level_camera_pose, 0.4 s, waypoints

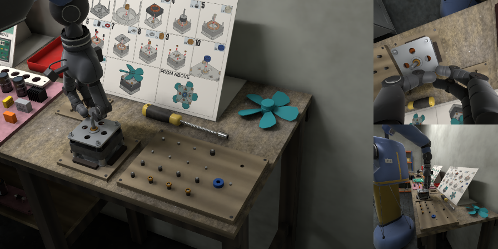R -266 703 955, -1 100 -1, -65 0 76, 0, tips 0 -10 158, 15 8 159, -15 4 158. Camera 766, -5 62 79, 100 7 0
R434676489499600499435500576000t500500500i500500500m500500500

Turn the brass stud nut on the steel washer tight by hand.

R433676490500600499405500532010t500494501i500508501m500511502
